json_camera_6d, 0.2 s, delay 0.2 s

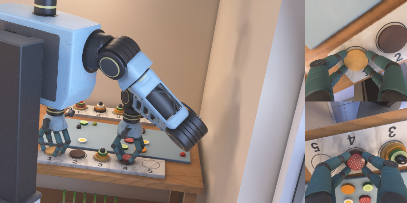R -88 186 1649, -12 93 35, -97 -19 15, 22, tips 19 -19 131, 19 19 131, -19 20 131, -19 -20 130. L -342 162 1646, -13 93 35, 82 30 -49, 37, tips 19 27 131, 19 -27 131, -19 -27 131, -19 27 131. Base. Camera 804, 13 -93 -35
{"right": {"position": [-0.088, 0.186, 1.649], "rotation": [-0.205, 0.326, -0.923, -0.971, -0.187, 0.149], "gripper": 0.022, "thumb": [0.019, -0.019, 0.131], "index": [0.019, 0.019, 0.131], "middle": [-0.019, 0.020, 0.131], "ring": [-0.019, -0.020, 0.130]}, "left": {"position": [-0.342, 0.162, 1.646], "rotation": [0.564, -0.225, 0.795, 0.816, 0.299, -0.494], "gripper": 0.037, "thumb": [0.019, 0.027, 0.131], "index": [0.019, -0.027, 0.131], "middle": [-0.019, -0.027, 0.131], "ring": [-0.019, 0.027, 0.131]}, "base": [0.000, 0.000, 0.000]}

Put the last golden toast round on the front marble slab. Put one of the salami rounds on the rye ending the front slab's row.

{"right": {"position": [-0.085, 0.169, 1.653], "rotation": [-0.205, 0.326, -0.923, -0.971, -0.187, 0.149], "gripper": 0.041, "thumb": [0.019, -0.031, 0.131], "index": [0.019, 0.030, 0.131], "middle": [-0.019, 0.032, 0.131], "ring": [-0.019, -0.031, 0.131]}, "left": {"position": [-0.341, 0.143, 1.648], "rotation": [0.564, -0.226, 0.795, 0.816, 0.299, -0.494], "gripper": 0.047, "thumb": [0.019, 0.031, 0.131], "index": [0.019, -0.032, 0.131], "middle": [-0.019, -0.032, 0.131], "ring": [-0.019, 0.031, 0.131]}, "base": [0.000, 0.000, 0.000]}
